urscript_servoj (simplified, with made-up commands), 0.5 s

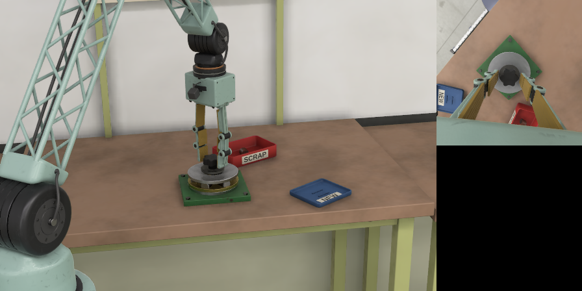R joints -1 33 106 0 41 -165, 763 17 107, 0 0 -100, 24 97 0, 65. Torso joints 226. Base. Camera -859 -988 871, 80 48 -36, 51 -86 -3
servoj([-0.0233, 0.5767, 1.8528, -0.0010, 0.7138, -2.8797])
rq_move(160)
set_torso([0.226])
set_base([0.000, 0.000, 0.0000])

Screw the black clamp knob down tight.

servoj([-0.0232, 0.5755, 1.8536, -0.0009, 0.7136, -2.8696])
rq_move(185)
set_base([0.000, 0.000, -0.0001])
